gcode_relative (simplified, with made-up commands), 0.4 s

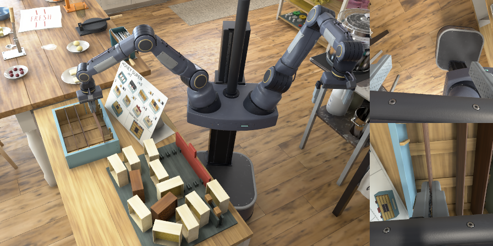R 182 -691 195, -1 -1 -100, 46 -89 0, 2. L 363 329 456, 0 0 -100, 0 -100 0, 110. Base. Camera 1408 -217 1314, -72 -1 -70, -4 100 2

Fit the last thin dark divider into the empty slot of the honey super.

T1 G91 G1 X-14.7 Y-23.1 Z-14.5 A-0.1 B0.1 C-0.5 S0.0
T2 G91 G1 X-0.1 Y-0.3 Z0.1
